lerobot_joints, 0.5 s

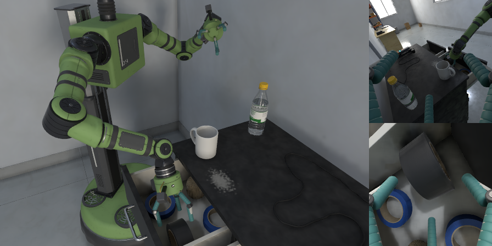R joints 67 67 -102 101 -142 61 103, 482 -432 97, 36 -35 -86, -71 -70 -1, 100. L joints 35 45 -9 120 -69 60 -17, 451 94 507, 25 -96 -11, -94 -26 21, 102. Torso joints 673. Camera 668 -919 793, -27 80 -55, 95 32 0
{"right_j1.pos": 66.8, "right_j2.pos": 67.0, "right_j3.pos": -102.0, "right_j4.pos": 100.6, "right_j5.pos": -142.1, "right_j6.pos": 60.8, "right_j7.pos": 102.6, "right_grip.pos": 98, "left_j1.pos": 35.0, "left_j2.pos": 45.1, "left_j3.pos": -9.2, "left_j4.pos": 120.0, "left_j5.pos": -68.8, "left_j6.pos": 60.2, "left_j7.pos": -17.1, "left_grip.pos": 100, "t1.pos": 672.9}

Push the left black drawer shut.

{"right_j1.pos": 73.1, "right_j2.pos": 88.2, "right_j3.pos": -95.7, "right_j4.pos": 117.4, "right_j5.pos": -131.1, "right_j6.pos": 56.8, "right_j7.pos": 90.0, "right_grip.pos": 57, "left_j1.pos": 35.0, "left_j2.pos": 45.1, "left_j3.pos": -9.2, "left_j4.pos": 120.2, "left_j5.pos": -68.9, "left_j6.pos": 60.1, "left_j7.pos": -16.9, "left_grip.pos": 100, "t1.pos": 672.9}
